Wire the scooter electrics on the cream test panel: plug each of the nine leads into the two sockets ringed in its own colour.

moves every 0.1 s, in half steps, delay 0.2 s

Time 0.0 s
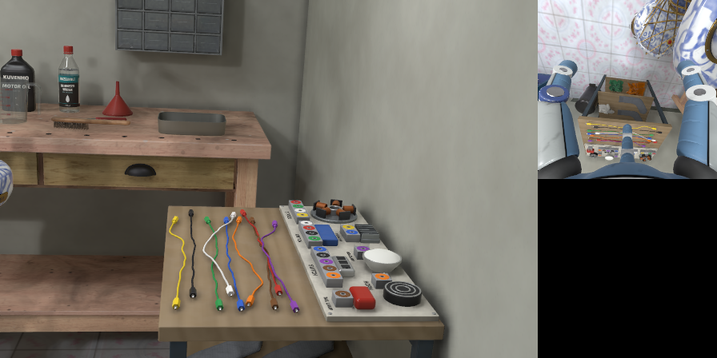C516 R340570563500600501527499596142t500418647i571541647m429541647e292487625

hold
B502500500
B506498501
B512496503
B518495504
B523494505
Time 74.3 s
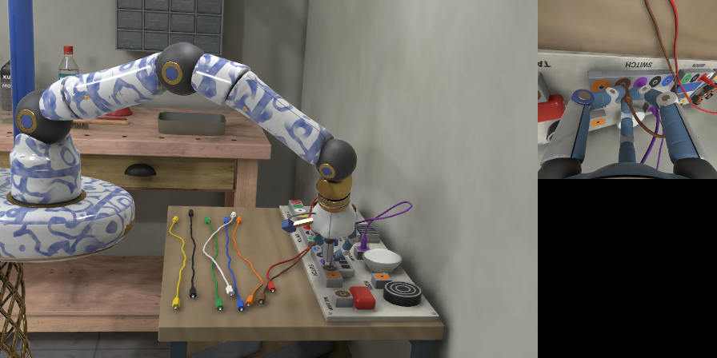C516 R537627563509590543521456587005t500488643i507507644m491504645e461538558

R500514500
R502520501
R501524503i472482474m532482472
R499524506
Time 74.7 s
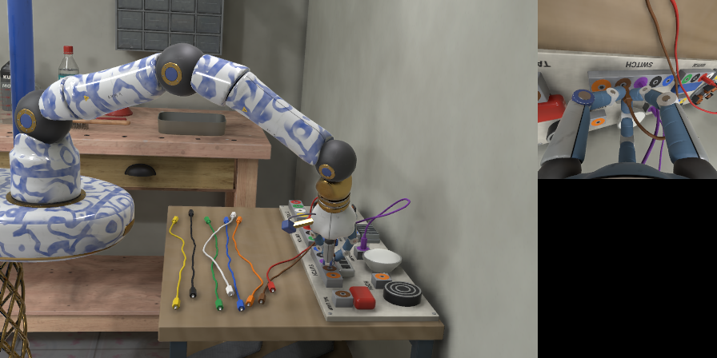C516 R538628563509590543521456587006t500489643i506508643m490505645e461539558

R495520504
R496520502t500522486i474478474m535483469
hold
R499516506
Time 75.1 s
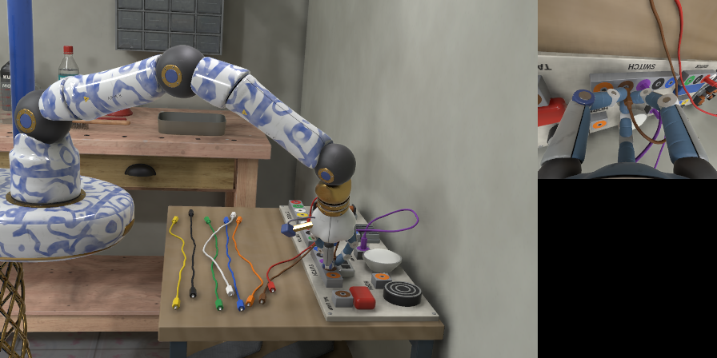C516 R537629562509590543521456587006t500492641i503511642m488503645e461540557

hold
hold
hold
hold
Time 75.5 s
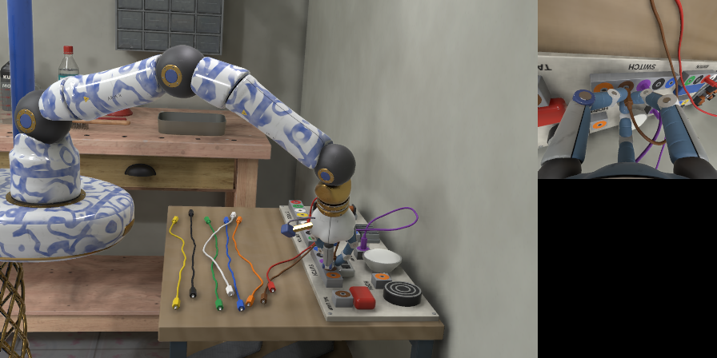C516 R537629563509590543521456587006t500492641i503511642m488503645e461540558

R500514507
R499514509
R498518511
R495522511
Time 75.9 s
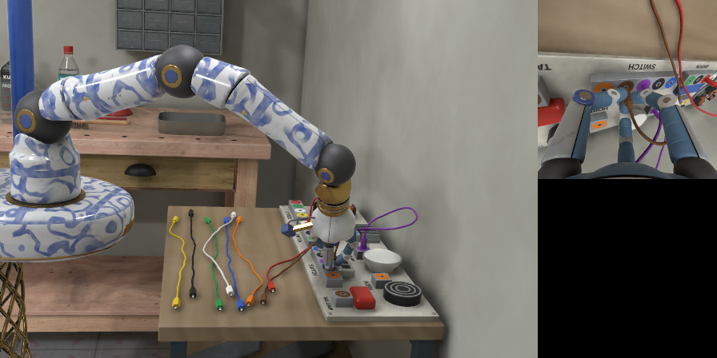C516 R537629563509590543521456587006t500491641i503511642m488503645e461540558

R495524508
R496524507
hold
R499522509
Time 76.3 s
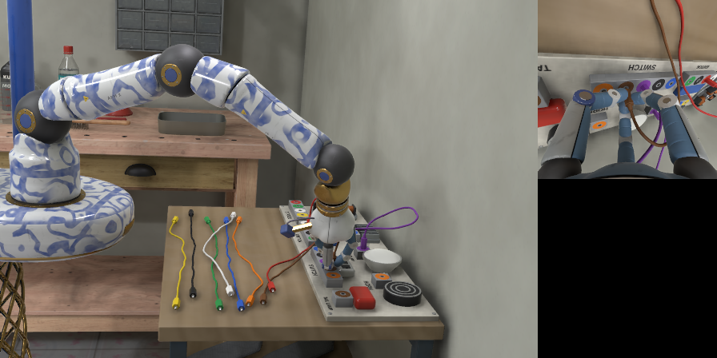C516 R537629563510590543521456587006t500493640i502513642m487502645e461539558

Rt500518488i477475475
hold
hold
R500510504
